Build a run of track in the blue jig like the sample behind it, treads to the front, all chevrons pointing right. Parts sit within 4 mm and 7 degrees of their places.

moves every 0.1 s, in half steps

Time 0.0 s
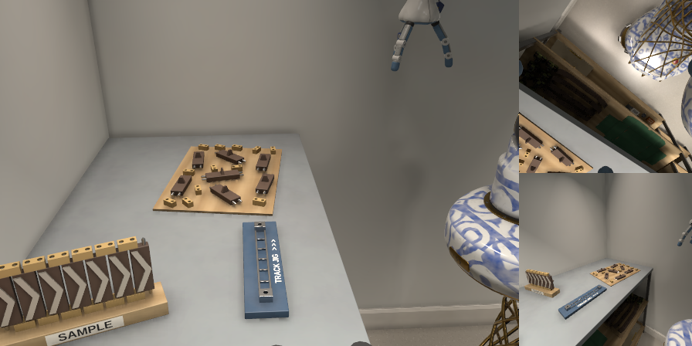C526 R596563537500600500524500403142t500418647i571541647m429541647e664510494

hold
R498496500
R495482497503504503500
R490458491509512506500
R482432481517520508500e491464449
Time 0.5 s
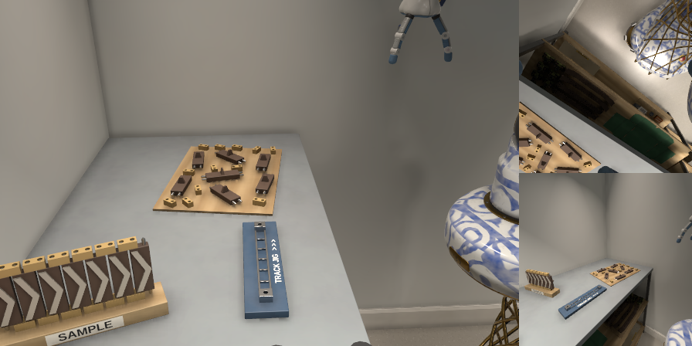C526 R594557536497600504518505402142t500418647i571541647m429541647e664508492

R468412470520524511500e482454428
R451400454523528514500e469448415
R432398441525530516500e454448405
R409408425523530514500e433450400
R385432413520530513500e412456403
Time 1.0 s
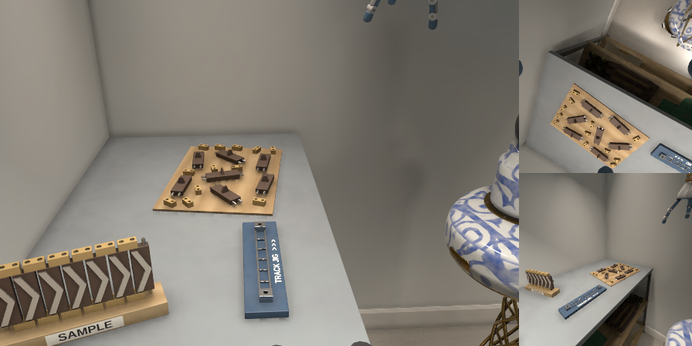C526 R577531522490595528490527404142t500418647i571541647m429541647e654495469

R364466406514528511500e391468411
R348506405506526508500e376482426
R342550412499526506500
R344588422491526504500e364510468
R358616432481526502500e366524491
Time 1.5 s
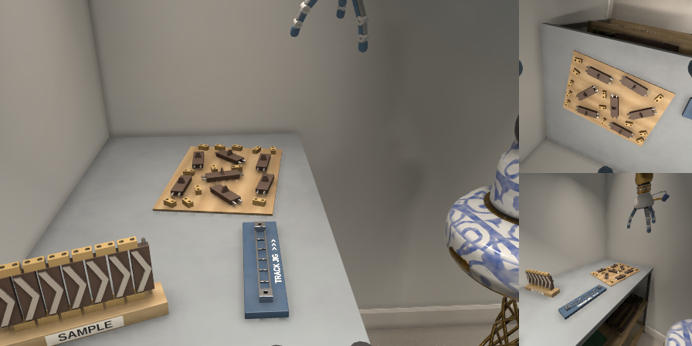C526 R537541499494595531465527410142t500418647i571541647m429541647e620491452

R377634445473526500500e377534514
R398636454469526499500e395538529
R421626461469526501500e413540537
R440608467471524501500e434538538
R457584473475520500500e451532534
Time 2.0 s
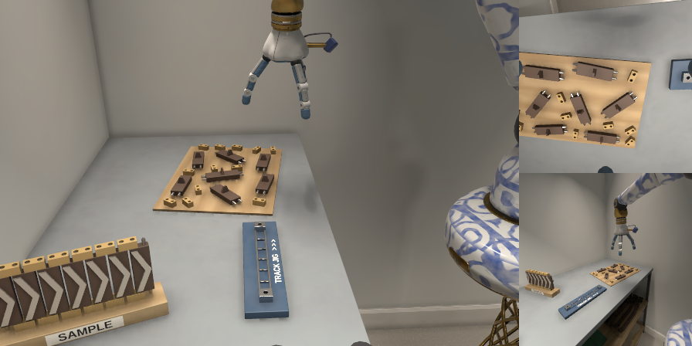C526 R514574487500600507445506417142t500418647i571541647m429541647e593502459

R472558481482514500500e467522527
R486532491487508501500
R495512497
hold
hold
hold
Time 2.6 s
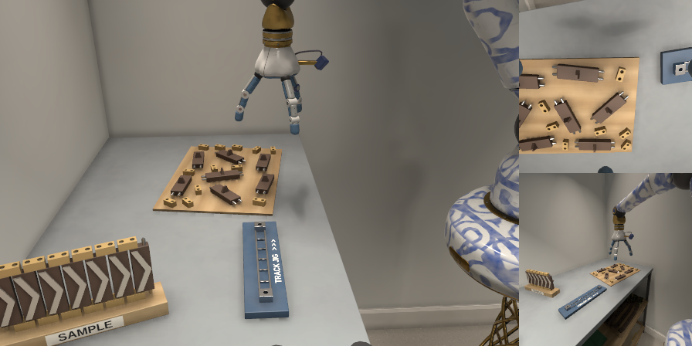C526 R511580485500600500441500420142t500418647i571541647m429541647e588505463

hold
hold
B503493500
B508481500
B514468500
B519457500
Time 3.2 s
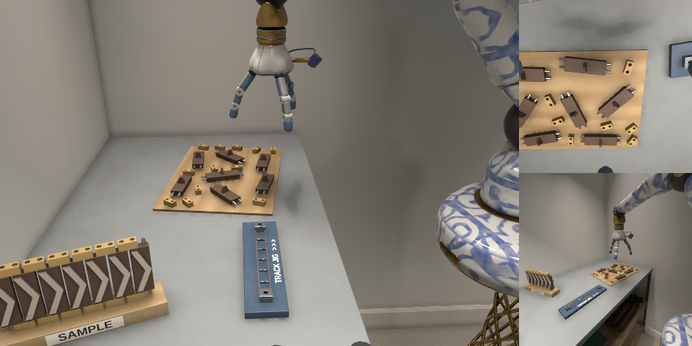C526 R506580491500600500441500419142t500418647i571541647m429541647e583505469

B522449500
B524445499
B525444499
B524447500
B520453500
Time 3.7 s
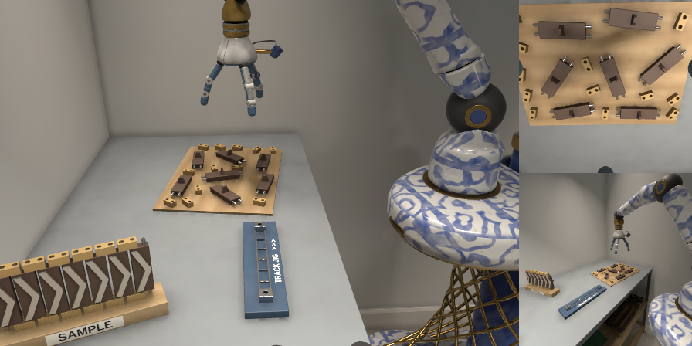C526 R487580516500600500441500420142t500418647i571541647m429541647e564505493

B516463500
B511475500
B505488500
hold
hold
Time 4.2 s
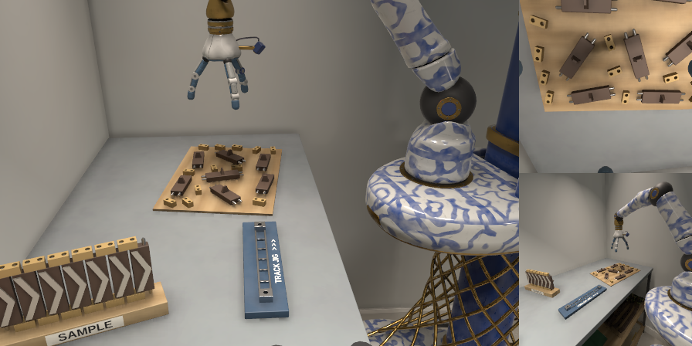C526 R479580526500600500441500420142t500418647i571541647m429541647e556505503

hold
hold
hold
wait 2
R500498500t500504500i496498500m504498500
R500496500t500510500i492495500m509495500
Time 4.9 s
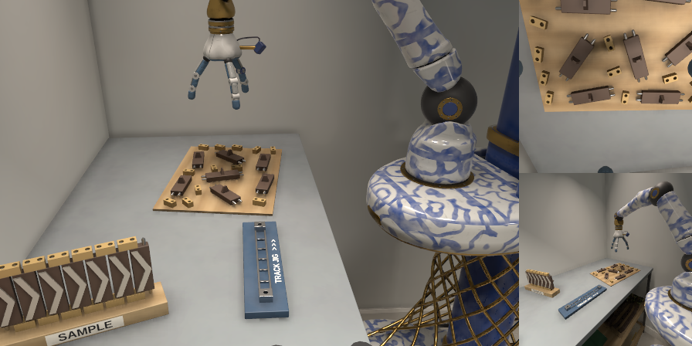C526 R479580526500600500441500420142t500419647i570540647m430540647e556505503

R500492498t500512500i490494500m510494500
R503490497500502500500t500510500i491495500m509495500
R504492493500506500500t500507500i491495500m509495500
R507496489500510500500t500505500i491495500m509495500
R508498485500512500500t500505500i491495500m509495500
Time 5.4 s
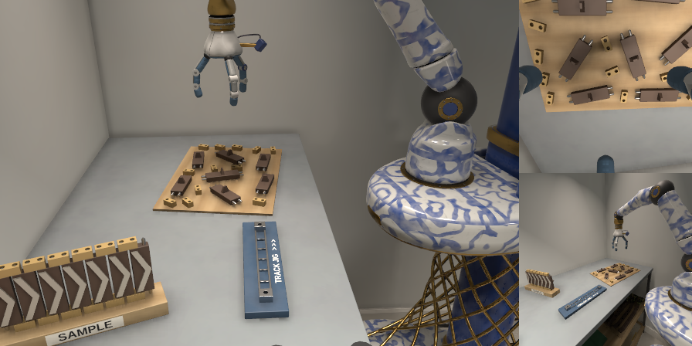C526 R480578524500600500437500422111t500435647i554531647m446531647e558504502

R508500481500514500500t500506500i491495500m509495500
R512504476500518500500t500507500i491495500m509494500
R512508474500520500500t500508500i490494500m510494500
R513510472500522500500t500508500i490494500m510494500
R516512469500524500500t500508500i490494500m510494500
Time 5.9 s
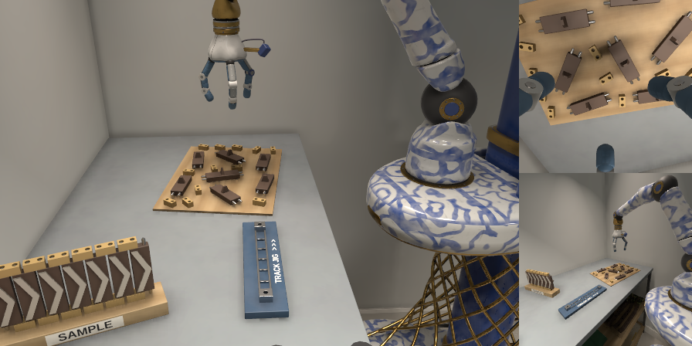C526 R483580518499600500425500434082t500446647i540523647m460523647e561502499

R516514469500524498500t500508500i490494500m511494500
R516514469500524498500t500508500i489494500m511494500
R513516470500524500500t500512499i489494499m511494499
R515516471498524500500t500512499i489493499m511494499
R515516471498522500500t500512500i495497500m505497500
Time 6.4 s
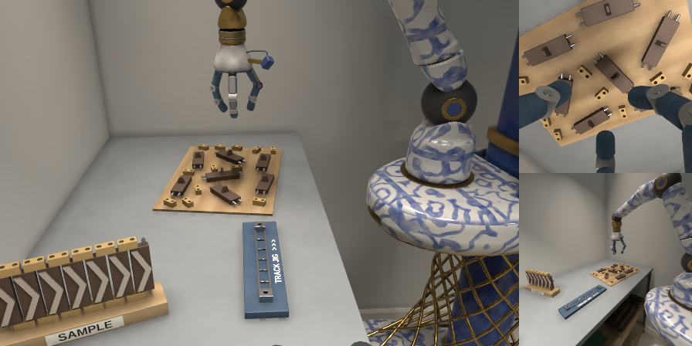C526 R487584510500600500412500452047t500462646i525514647m476514647e564500495

R516518469500522500500t500512500i496498500m504498500
R516518469500524500500t500511500i497498500m503498500
R515516471500524500500t500502499i495497498m505497498
R513516472500522500500t500508497i486492494m514492494
R513516470500522500500t500504500i500500501m500500501
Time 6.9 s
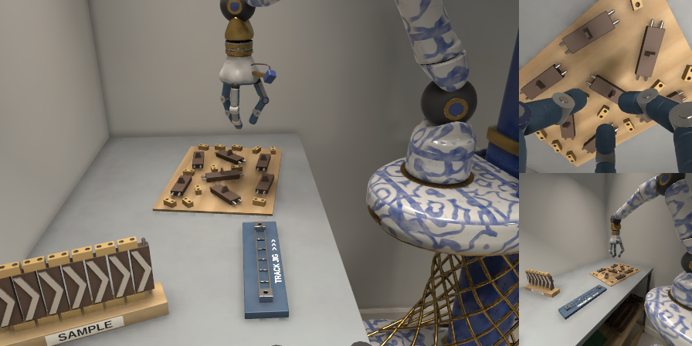C526 R491589502500600500404500472025t500474645i516509645m484509645e567498492

R516518469500524500500t500507499i495497498m505497498
R516518469500524500500t500498502i506504503m493504503
R513516470498522500500t500499502m495503502
R515516471498522500500t500498501i505503502
R515518471500524500500
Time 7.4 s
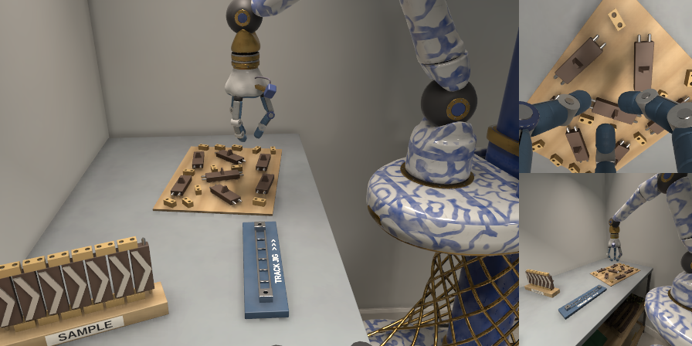C526 R494593494500600500400500493028t500477647i519511646m481511647e568497489

R515518471500524500500
R513518470500522500500
R513518470500522500500
R515520471500522500500
R515520473500522500500
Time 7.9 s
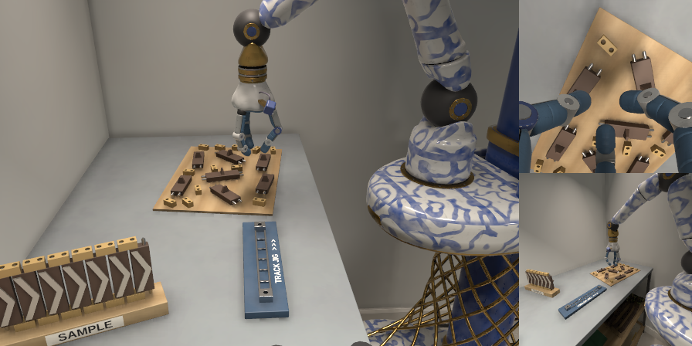C526 R498599486500600500401500515029t500477646i519511647m481511647e570497486

R512520474498522500500
R512520474498520500500
R511522478500516500500
R510520482500514500500
R508518485500512500500
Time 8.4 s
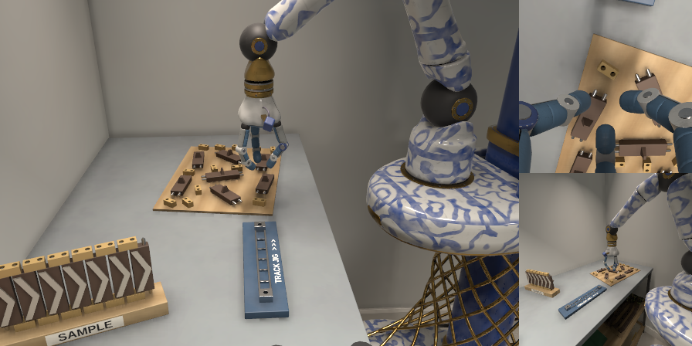C526 R501604479500600500405500532029t500477646i519511647m481511647e569497484

R505516489500508500500
R502514492500504500500
R501512496
R502508500
R502504500
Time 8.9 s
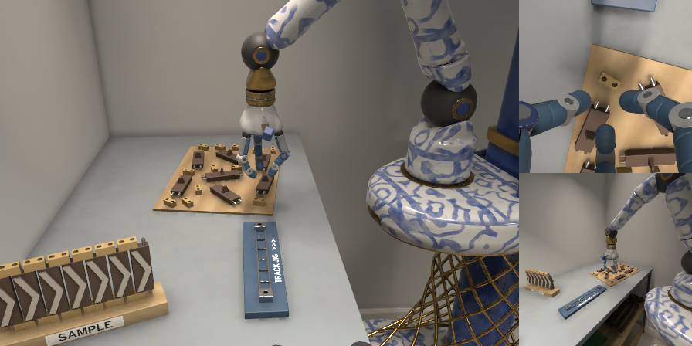C526 R502608478500600500406500535029t500477646i519511647m481511647e568498483

R500502500
hold
hold
R500500502500502500500
hold
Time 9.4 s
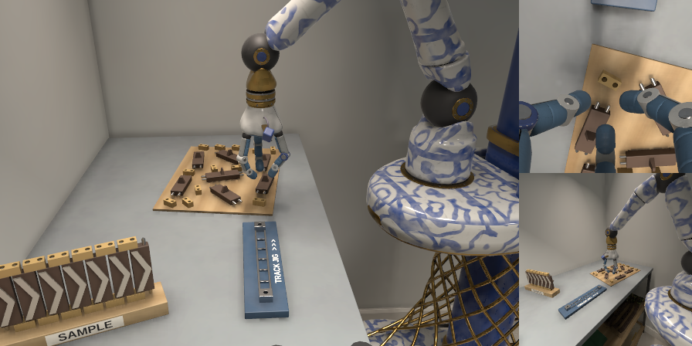C526 R502608478500600500407500536029t500477646i519511647m481511647e568498483

R500500500500500500500
R500502500
R500514500
R500530500
R499546498
R499556498
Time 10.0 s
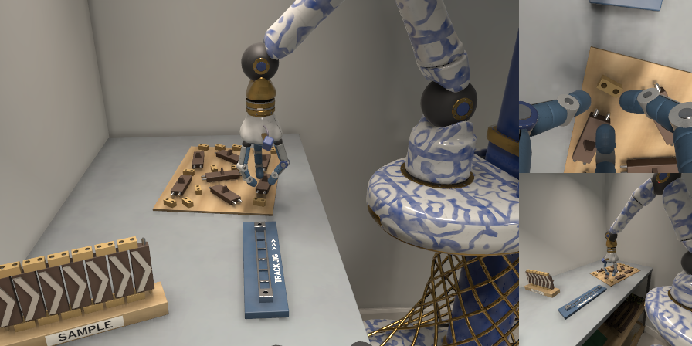C526 R502614478500600500407500536029t500477646i519511647m481511647e564500482

R500556498
R500548500
R500532500
R500520500
hold
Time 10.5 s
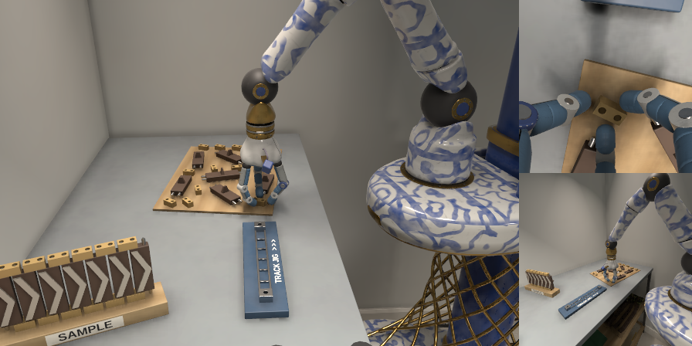C526 R502625477500600500407500536029t500477646i519511647m481511647e557504481

hold
hold
Rt500505500i496497500m505497500
hold
R500500500t500505500i496497500m505497500
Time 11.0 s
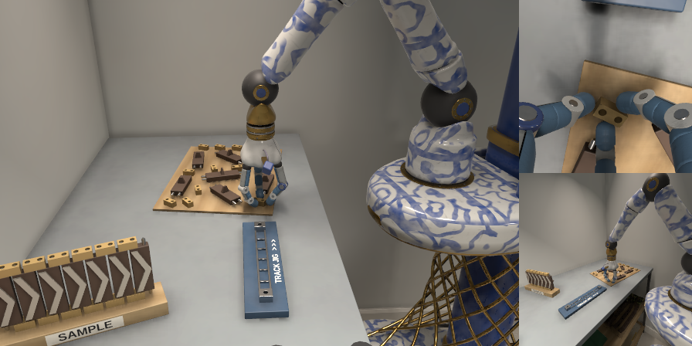C526 R502626477500600500407500536021t500482646i516509647m484509647e557504481

Rt500505500i495498500m505497500
Rt500505500i495498500m505497500
Rt500505500i495498500m505497500
Rt500502499i496498498m505498498
Rt500503497i494496496m507496495
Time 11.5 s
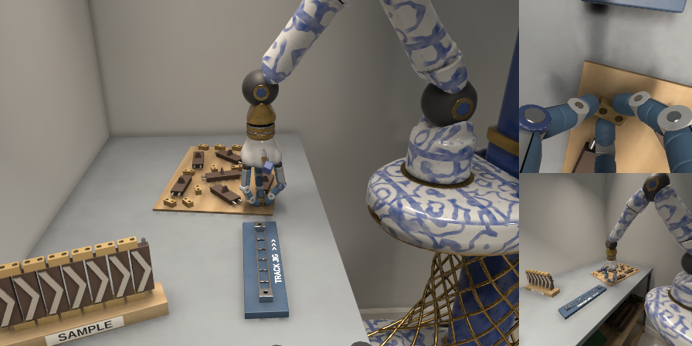C526 R502625477500600500407500536014t500485647i514508647m487507648e557504481

hold
Rm506497496
Ri494498497
hold
hold
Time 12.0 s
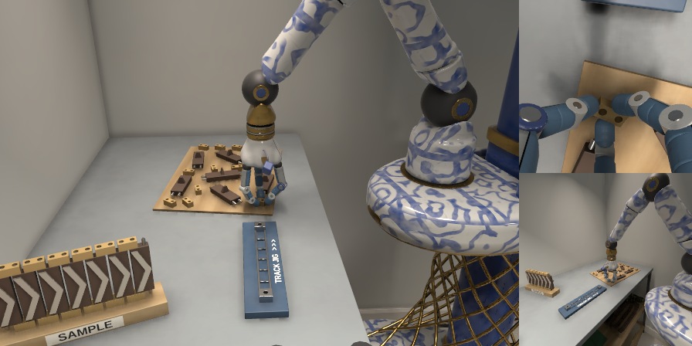C526 R502626477500600500407500536014t500485646i514507646m488506646e557504481

R500486498
R500470492498506500500
R499460469497530497500
R499458444497554493500
R499466426498570491500
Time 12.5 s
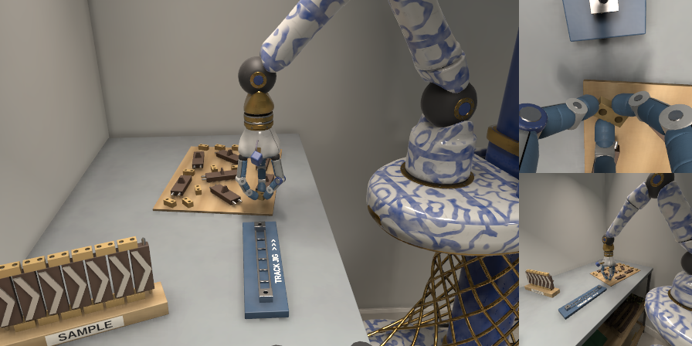C526 R502617469503600498420503560014t500485646i514507646m487506646e561502479

R499474418498580489500
R500482414499584487500
R500488414499582487500
R498496421499576487500
R499502432500568490500
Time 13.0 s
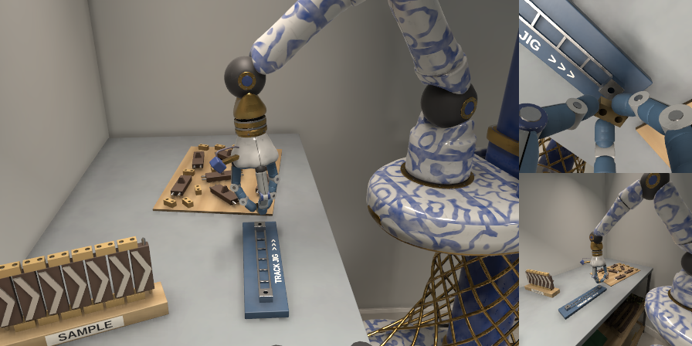C526 R501614447510599493481509598014t500485646i514507646m487506646e560505468

R501514453502546492500m506499497
R500520475501524496500
R497514493
R500504498498502500500
R502500500
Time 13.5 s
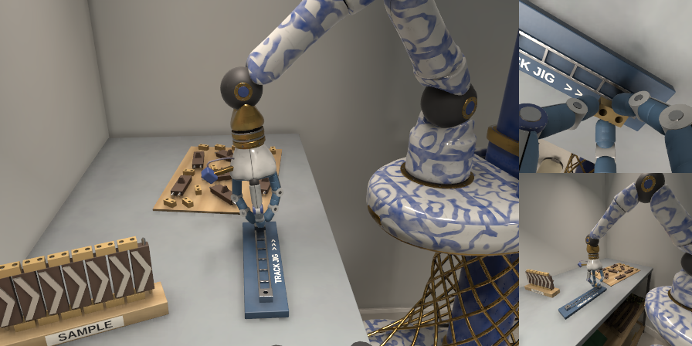C526 R501617442512599491498509600014t500485646i514507646m488507646e558508463

hold
hold
hold
R500510500503500505500
R499520498504500507500
R499522496
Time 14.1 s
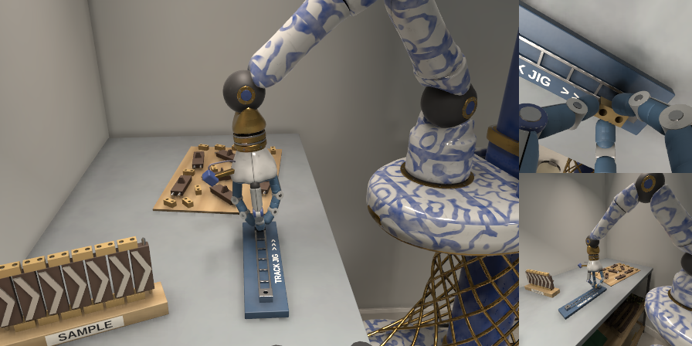C526 R501619442509599493497508600014t500485646i514507646m488507646e558508463

R500520498501500502500
R500516500
R500510500
R498504501
R499502504500500502500
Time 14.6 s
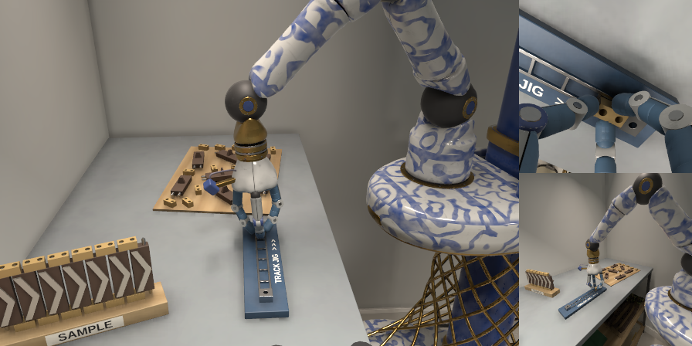C526 R501623442508599493497507600014t500485646i514507646m488507646e557509461

R502502500504500507500
R502504499507500512500
R502502499t500503499m505498498
hold
hold
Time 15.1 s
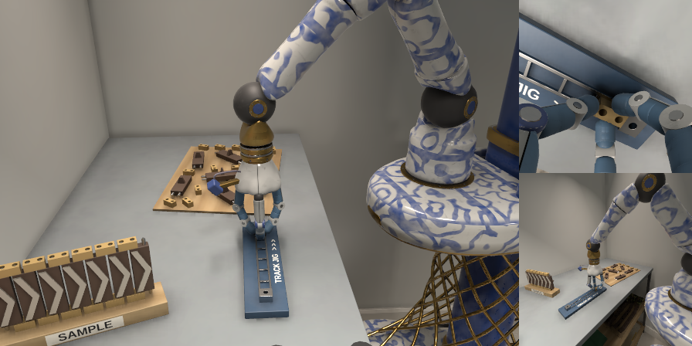C526 R501623442503600497497503600014t500485646i514507646m487507646e559508460

hold
Ri495498498m504498499
Rt500501500i498499500m501499500
Rt500499500i501500500m499500500
Rt500498500i501501500m499501500
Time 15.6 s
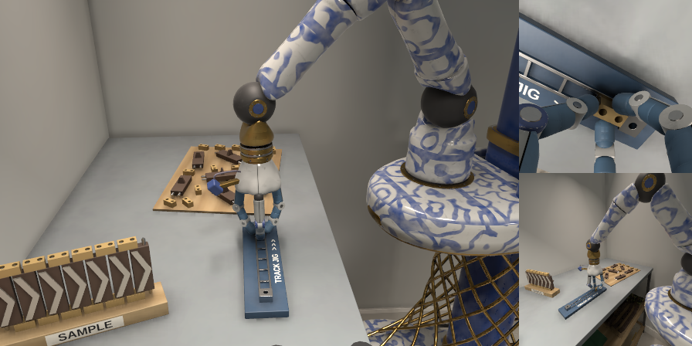C526 R501623442503600497497503600016t500484646i514508647m486507647e559508460

Ri502501499m499501499
Rt500497500i502501500m498502500
Rt500494500i505503500m494504500
Ri505503500
Ri504503500
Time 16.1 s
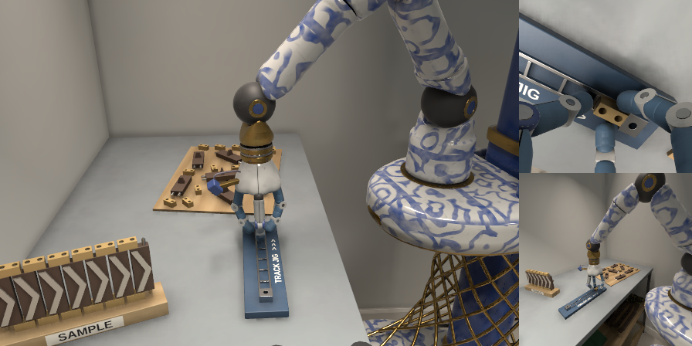C526 R501623442503600497497503600027t500478646i519510646m481510647e559508460

Rt500498501
Rm499501500
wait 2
R495484503t500501500i499499500m501500500
R485470511
R458466531501504502500
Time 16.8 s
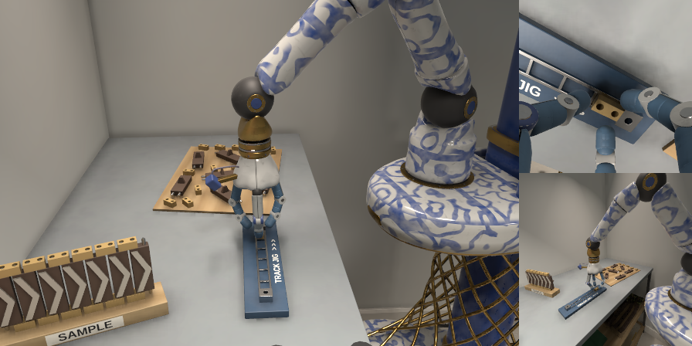C526 R500620443502600497497504600030t500477647i520511646m480512647e560507461

R429472549501506502500i499500500
R410480561502508500500
R402486567502508500500
R402488569501508502500
R402488569501508502500
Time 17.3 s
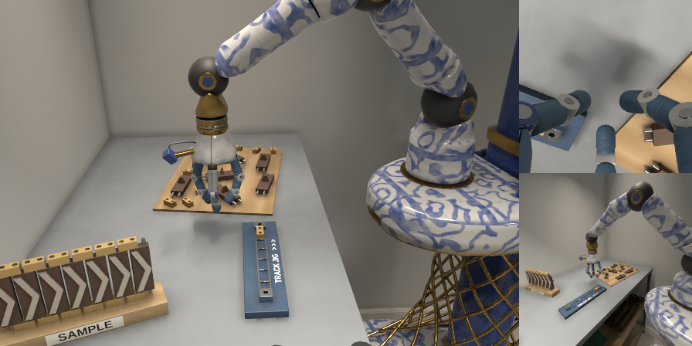C526 R477615459501600498503502600030t500477647i519511646m480512647e548515466

R402488569501508502500
R402490569501506502500
R409494565501506502500
R419502557503506503500
R446516537
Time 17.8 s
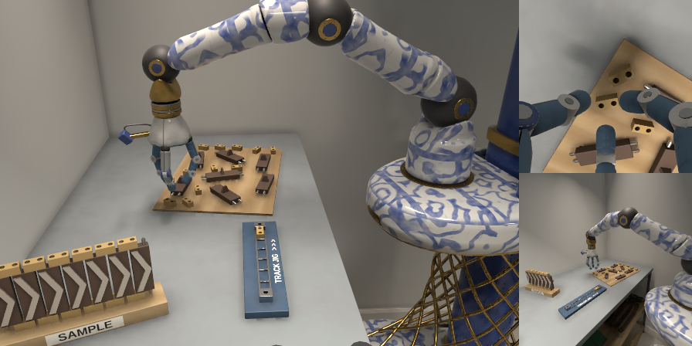C526 R453613476501600500510500600030t500477647i519511646m480512647e531532474

R474526516499502504500
R493518504
hold
hold
hold
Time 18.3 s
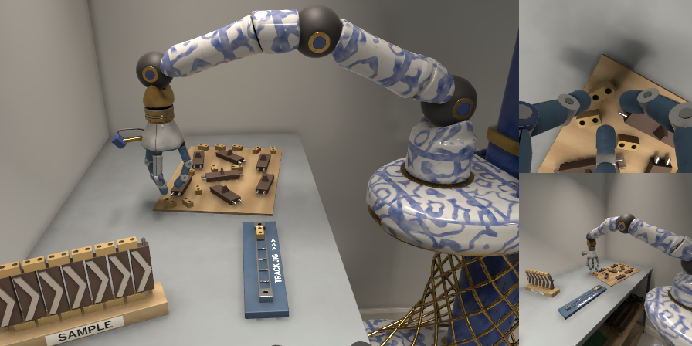C526 R449616479500600500511500599030t500477647i519511646m480512647e529536475

hold
R498514500
R498528500502500499500
R498536501
R498536501
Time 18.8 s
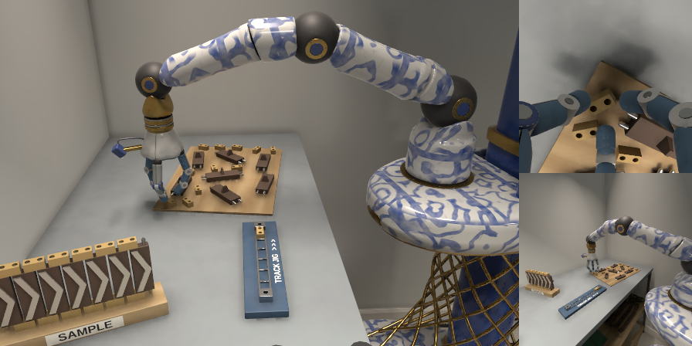C526 R449622479500600501511499599030t500477647i519511646m480512647e528538475

R500528500
R500518500
hold
hold
hold
Rt500505500i496498500m504497500
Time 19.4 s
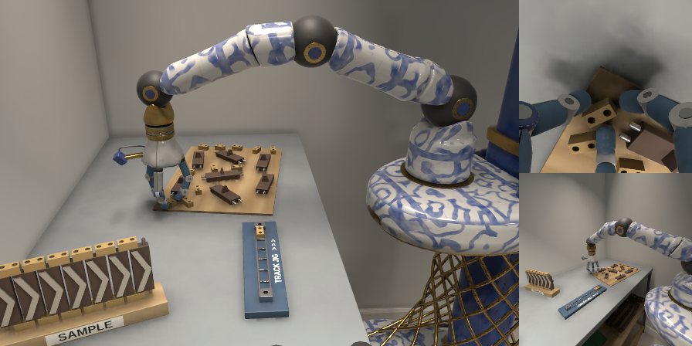C526 R449626479500600501511499599029t500477647i519511646m481512647e527540475

R500500500
Rt500506500i496498500m505497500
Rt500506500i496497500m505497500
Rt500505500i496497500m505497500
Rt500501500i496497500m501500500
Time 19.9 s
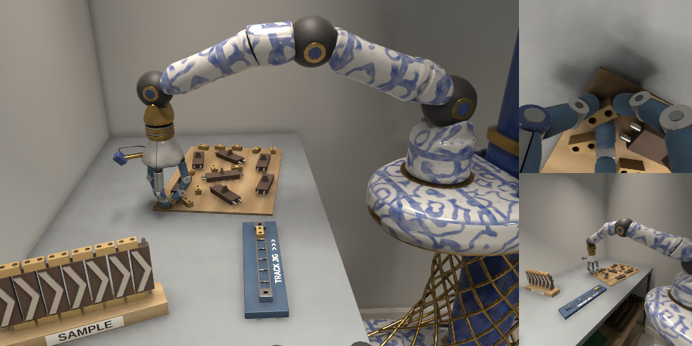C526 R449626479500600501511499599015t500485647i514508647m486508648e527540475

Rt500502499i499500500m502499499
Rt500505498i495498498m506496497
Rt500506497i495498497
Rt500505498i496498497
Ri497498498
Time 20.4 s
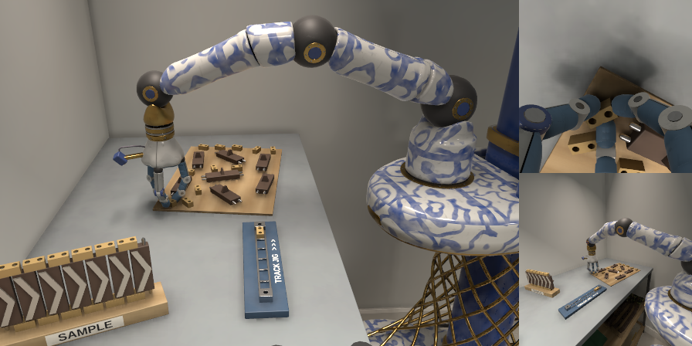C526 R449626479500600501511499599014t500486647i513508646m487508647e527540475

hold
hold
R502486499500498500500
R508472494500492500500
R526464477499468498500
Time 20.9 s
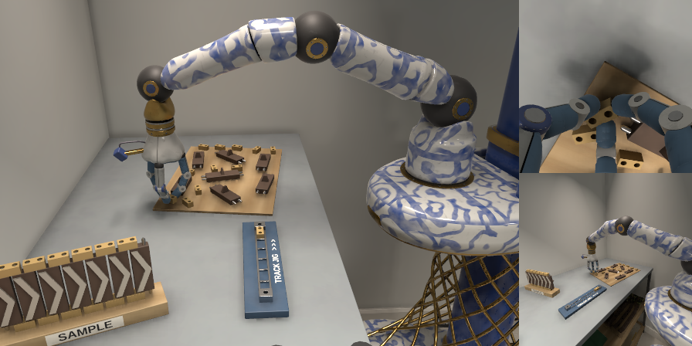C526 R450622478500600501505499600014t500486647i513507646m487508647e528538475

R546466460497442495500
R562474447497424495500i496498498m506495497
R569482442497416497500t500505498i495497498
R571488441497414495500
R571490441495412495500
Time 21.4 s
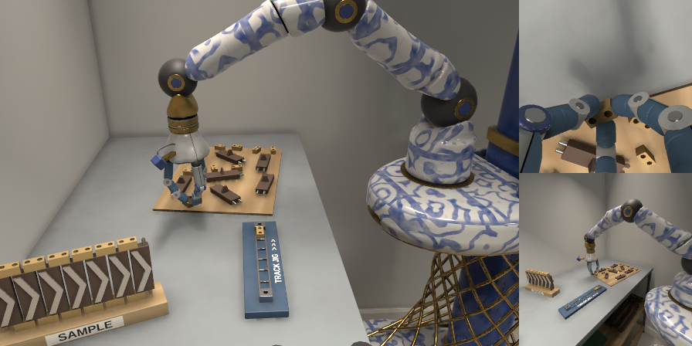C526 R467617463504600499438503578014t500486647i513507646m487508647e538523471

R570492438493412494500
R572492439493412494500
R571494441493414496500
R569494440493414496500
R571496441491412496500
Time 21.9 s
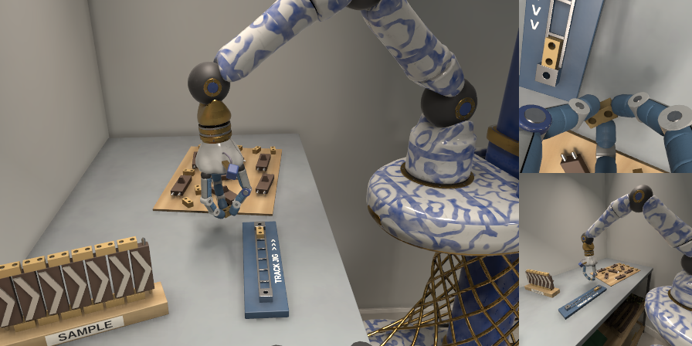C526 R486615447508600498401508508014t500486647i513507646m487508647e547513471

R569498440491412496500
R567502444491418496500
R562510447490426498500m506494497
R544518463492446498500
R525522481497470497500
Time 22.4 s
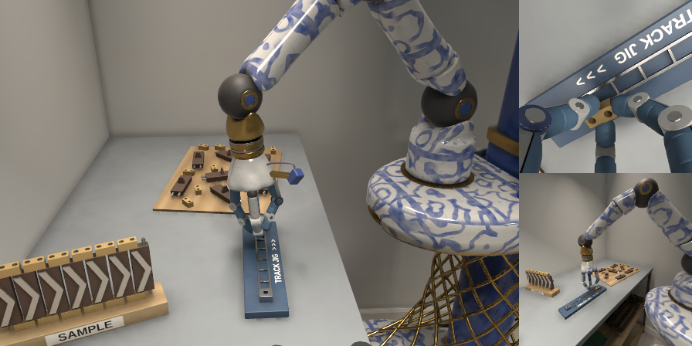C526 R501618434511599497416508446014t500486647i512507646m487508647e552510471

R510516492499488498500
hold
hold
hold
R498510501
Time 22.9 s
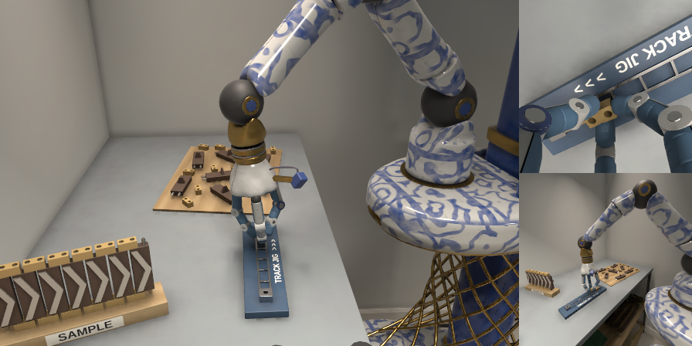C526 R502620433512599497418508444014t500486647i512507646m486508647e551511470

R500518502
R500516502
R498510501
hold
R498502501
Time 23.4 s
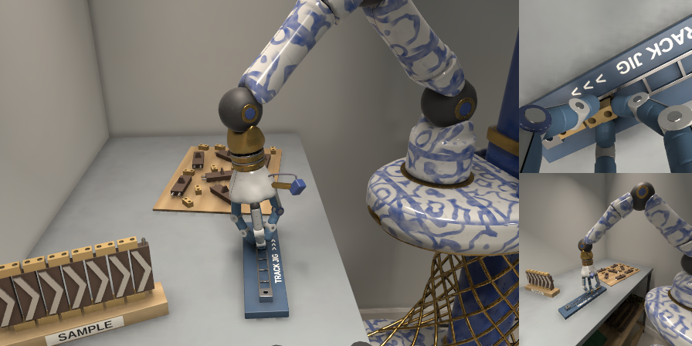C526 R501623433512599497418508444014t500486647i512507646m486508647e549512470

R500502500503502507500
R502502500506502512500
R502502499506500510500
hold
Ri497498498m506495496
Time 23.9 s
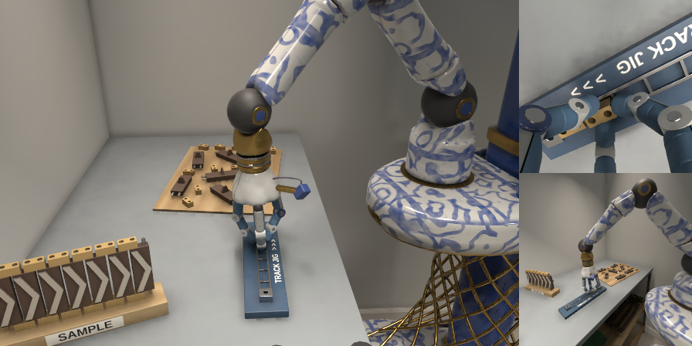C526 R501623434506600500417505445013t500485647i512507646m487507647e551511468

hold
Rt500504498i497498499m505496497
Rt500501500i499500500m502499500
Rt500499500i500501500m499500500
Rt500499500i501501500
